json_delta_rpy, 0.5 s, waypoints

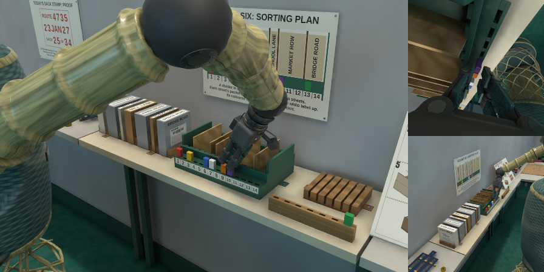R 674 -91 89, -26 43 -86, -85 -52 0, 18. Base. Camera 294 -976 585, 30 87 -40, 94 -33 -3

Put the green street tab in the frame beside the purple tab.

{"arm": {"position": {"x": 18.4, "y": -35.2, "z": 24.0}, "rotation": {"roll": -0.1, "pitch": 0.0, "yaw": 0.0}}}
